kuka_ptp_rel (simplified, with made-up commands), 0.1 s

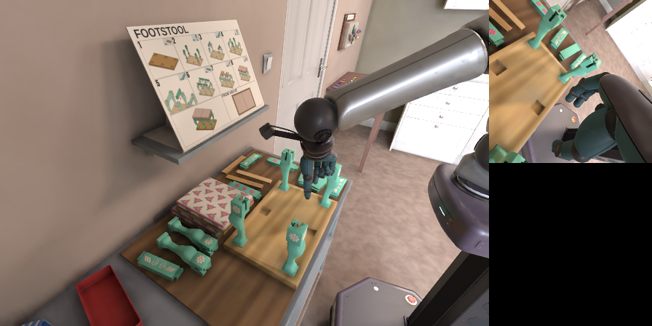R joints -49 37 -27 86 -10 80 117, 479 163 272, -11 9 -99, -3 -100 -9, 58, tips 15 11 125, 23 84 126, 6 84 125, -10 40 66, -22 39 59. Torso joints 742. Base. Camera 467 678 659, 29 -78 -55, -93 -36 1

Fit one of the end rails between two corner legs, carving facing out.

PTP_REL {A1 1.06, A2 -1.06, A3 -1.09, A4 2.42, A5 -1.53, A6 -2.39, A7 -1.11}
GRIP(52.7)
SET_thumb({thumb_x -1.0, thumb_y -6.7, thumb_z 1.1})
SET_index({index_x 0.0, index_y -4.5, index_z 0.2})
SET_middle({middle_x 0.0, middle_y -4.5, middle_z 1.0})
SET_ring({ring_x 0.0, ring_y 0.0, ring_z 2.0})
